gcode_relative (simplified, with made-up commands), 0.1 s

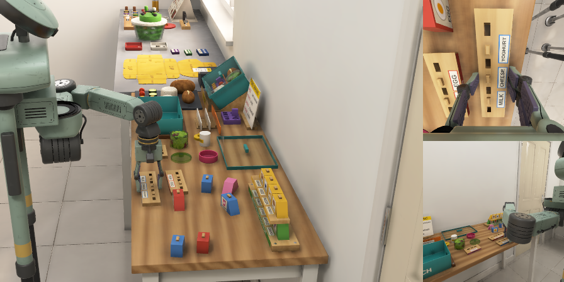R 495 93 21, 0 0 -100, -99 10 0, 55. Base. Camera 218 -1609 926, 25 88 -40, 96 -26 3

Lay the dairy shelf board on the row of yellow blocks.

G91 G1 X0.0 Y-0.1 Z3.5 A0.0 B0.0 C0.0 S45.8
